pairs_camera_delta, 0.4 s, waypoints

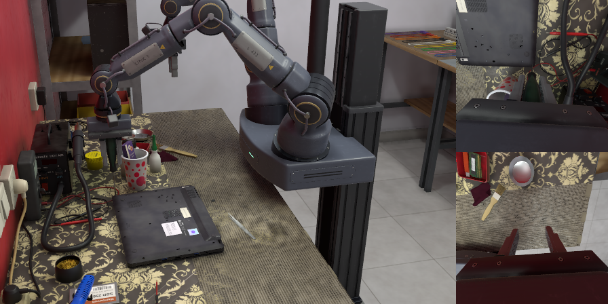R -190 -281 1888, -1 91 40, -24 -39 89, 50. L -311 22 1462, -1 91 41, -97 9 -22, 26. Base. Camera 747, 1 -91 -41

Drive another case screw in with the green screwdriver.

R: position x=+0 y=+0 z=+0 | L: position x=+0 y=+1 z=+1 grip=-26 | base forward=+0 left=+0 turn_left=+0.0
